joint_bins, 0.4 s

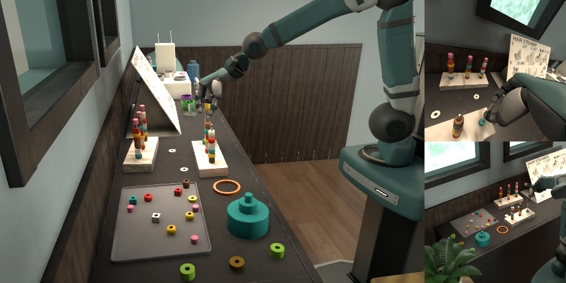R joints 32 4 116 19 31, 519 -252 142, 28 19 -94, 55 -83 0, 12, tips 15 27 124, 15 66 125, 7 43 73. Torso joints 477. Base. Camera 802 690 454, -28 -88 -39, -95 31 0

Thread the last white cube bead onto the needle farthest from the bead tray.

102 127 112 144 128 23 127 128 128 127 130 129 128 129 129 128 128 128 128
